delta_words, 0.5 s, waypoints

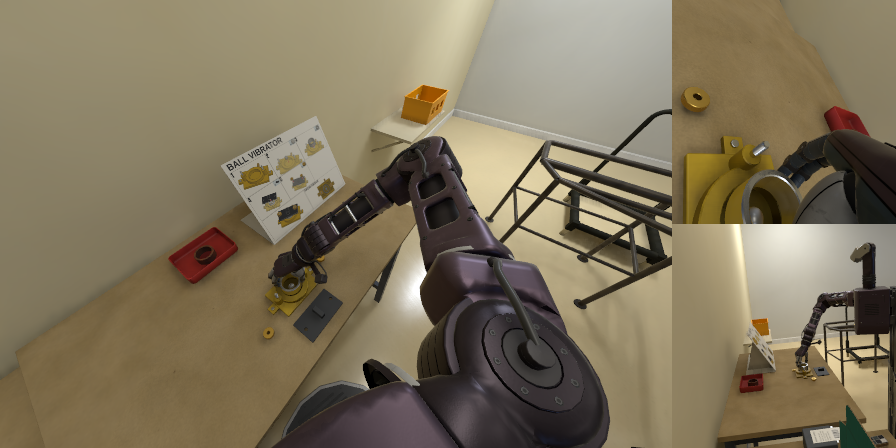R -130 581 297, 0 100 6, -99 0 -12, 52, tips 13 7 105, 19 73 106, 5 72 105, -9 36 47, -18 35 43. Base. Head -34 49. Camera 639, 0 75 66, 100 0 0

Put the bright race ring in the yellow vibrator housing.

R down 6 away 1 tipaway 5 tipleft 1 close 15t501531494i499485499m501483497r500499501l500500500 B500500500 E501500
